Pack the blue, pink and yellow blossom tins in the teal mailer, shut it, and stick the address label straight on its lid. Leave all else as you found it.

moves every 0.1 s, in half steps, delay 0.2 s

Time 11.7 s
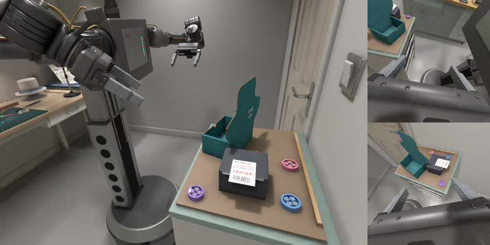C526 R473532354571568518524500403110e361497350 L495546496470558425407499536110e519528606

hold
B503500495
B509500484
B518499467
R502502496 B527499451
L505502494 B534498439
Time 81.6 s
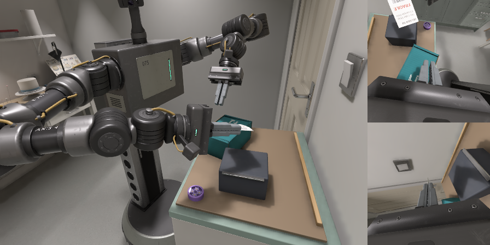C526 R529559356595520524485596478000e402543325 L524565405468576444413500550005e581511495

R509498571487464503500
R509504568487464503500
R508510567485464504500e553482497
R509516568485464504500
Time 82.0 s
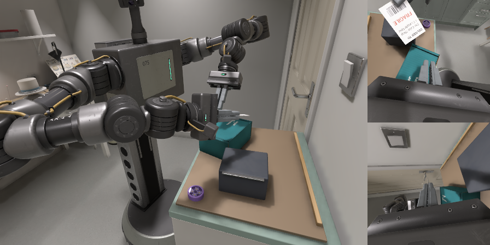C526 R532557371586525545491594466000e411541324 L523567404467577445414500551005e581512493

R507526568487464503500
R505532566487464503500 L500498500
R505542556487466503500
R505546549487468500500
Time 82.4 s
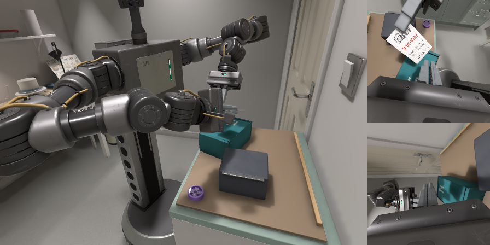C526 R533560385571532562499590456000e422539324 L523567404467577445414500551005e581512493

R502544536490474500500
R500534520493482500500
R499518508
hold
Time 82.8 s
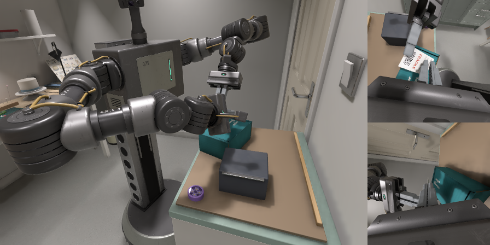C526 R534569395556538574509586449000e433540325 L523567404467577445414500551005e581512493

R498500501
hold
R500500500
R502506499 L500506500
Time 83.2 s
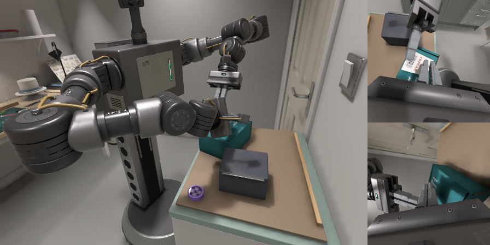C526 R534572396553539575511585448000e435540325 L523567404467577445414500551005e581512493

R500516500 L500518500
R501522502 L500530500
R501524502500498500500 L501536502
R500522500 L501534502
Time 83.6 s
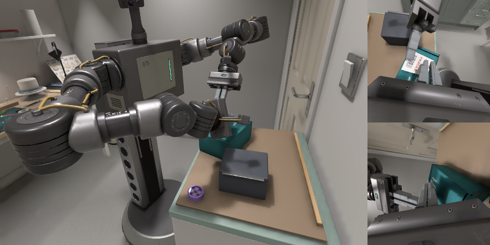C526 R534573396553539575511585448000e435541325 L523568404468577444414500550005e581513493

R500522500 L500532503
R500516500 L498532501
L498532501
L500532500
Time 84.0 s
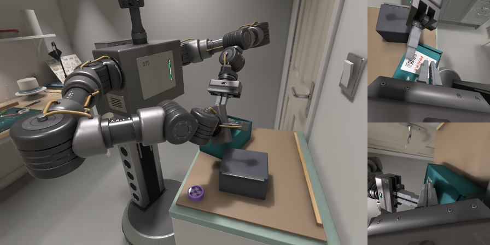C526 R534578396553539575511585448000e435544325 L523576404467577445414500551005e582519492

L500526500
L500524500
L500518500
L500514500
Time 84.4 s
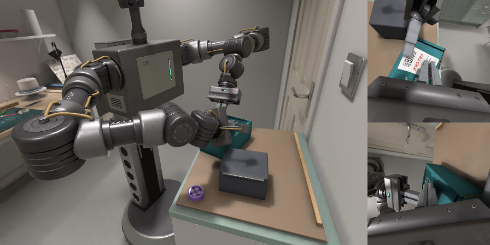C526 R534579396553539575511585448000e436544326 L523582404467577445414500551005e583523492

hold
hold
hold
hold
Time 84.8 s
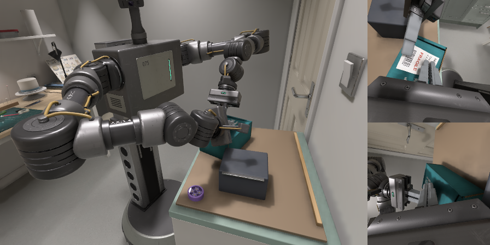C526 R534578396553539575512585448000e436544326 L523584404467576444414500550005e583525492

R500500500498500501512
hold
hold
hold
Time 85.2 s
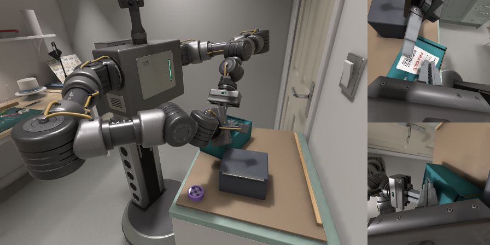C526 R534579396553539575511585448000e436544326 L523584404467576444414500550005e583525492

R500500497
R494500489
R487498480e478490497
R481498475
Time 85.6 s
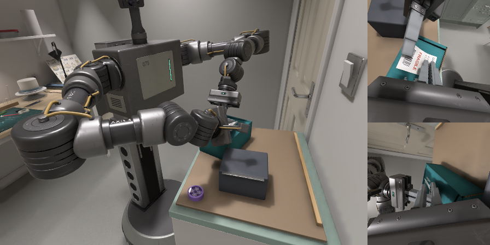C526 R534579396553540575511584448012e436544326 L523584404467576444414500550005e583526492

R479496473
R477492467
R472480461
R466468453
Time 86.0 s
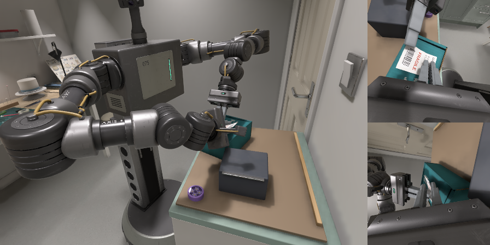C526 R531578391553540575511584448012e431542325 L523584404468576444414500550005e583525492

R464460450
R468462454
R477470467
R488486481
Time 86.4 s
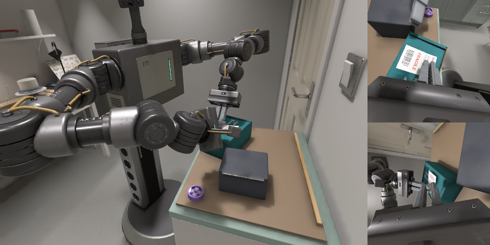C526 R524572382553540575511584447012e422539324 L523584404468576444414500551005e583525492

hold
R500500500
hold
hold
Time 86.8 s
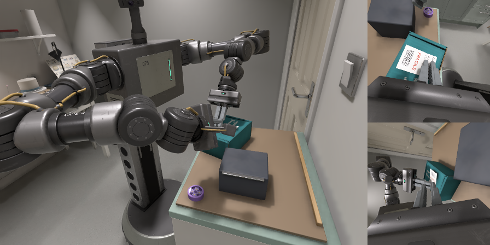C526 R521569377553540575511584447012e418537323 L523584404468576444414500550005e583525492

L502492499499500498511
L506482498496500495513
L520480493496500495500
L531488488
L536500485e502498506
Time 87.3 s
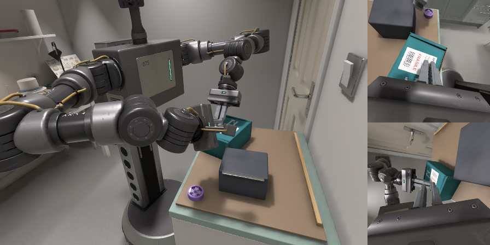C526 R521569377553540575511584448012e418537323 L524583404469576443414502550006e583524492

L532510486e503500508
L520518493e502510503
L507520500
L500512500
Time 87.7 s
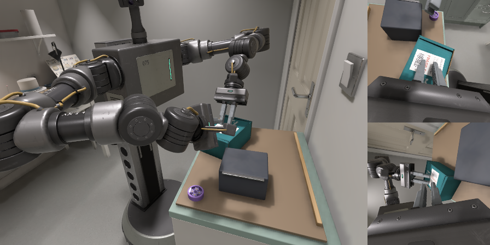C526 R521568378553540575511584447012e418537323 L530582401469576443414503551018e584523493

L500506500
L499494496
L499482488
L497484472
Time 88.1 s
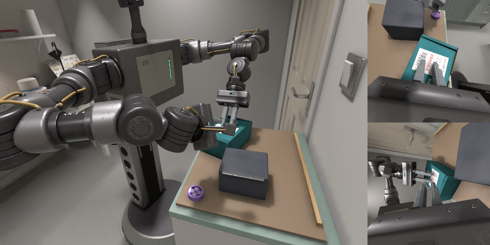C526 R521568378553540575511584447012e418537323 L531584401469576442414504550018e584525494

L496496465
L497514472
L500520487
L500516500
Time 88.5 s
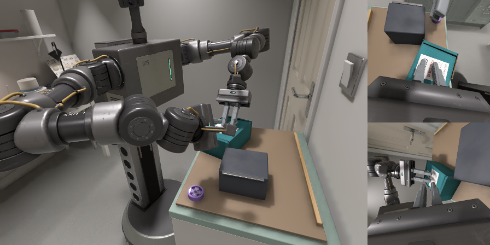C526 R521569378553540575511584448012e418537323 L531582396469576443414503551018e582524490

hold
L502508503
hold
hold
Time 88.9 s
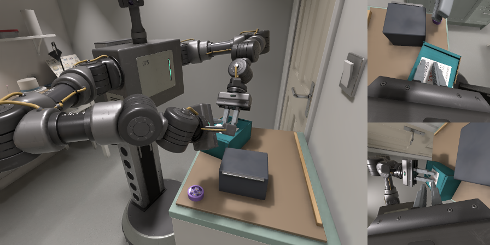C526 R521568378553540575511584447012e418537323 L530584394469576442414504551018e582525488

L501492502502500499506
L504476505502500499518
L508452517
L517442535500500500528
L527438552500500500500
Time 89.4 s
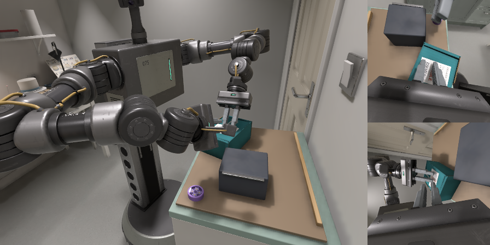C526 R521569377553540575511584448012e418537323 L531582395470576442414504551019e582524489

L534444564500500500509
L535450566
L532454558501500502504e507470568
L524466545e503474553
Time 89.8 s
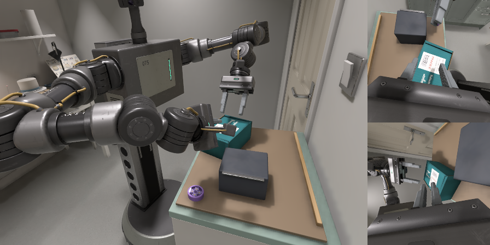C526 R521568378553540575511584448012e418537323 L536570404470576442414504550056e584517500

L516476531
L508488517
hold
hold
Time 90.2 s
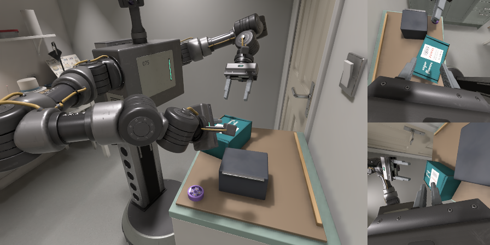C526 R521568378553540575511584448012e418537323 L541563414469576443414503550060e585512511

hold
hold
hold
hold
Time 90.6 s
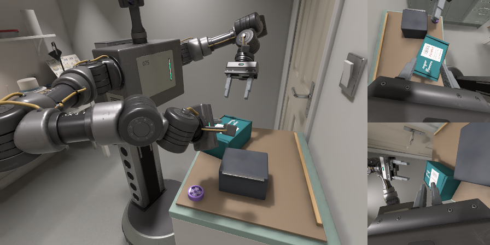C526 R521569377553540575511584448012e418537323 L541562415469576443414503550060e586512512

hold
hold
hold
L500500500
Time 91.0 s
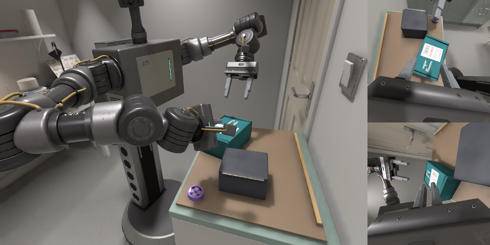C526 R521569378553540575511584448012e418537323 L541562415469576443414503550060e586512512

hold
hold
hold
hold
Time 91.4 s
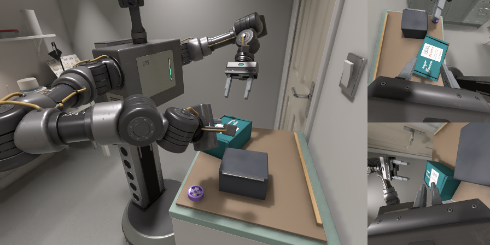C526 R521569378553540575511584448012e418537323 L541562415469576443414503550060e586512512

done
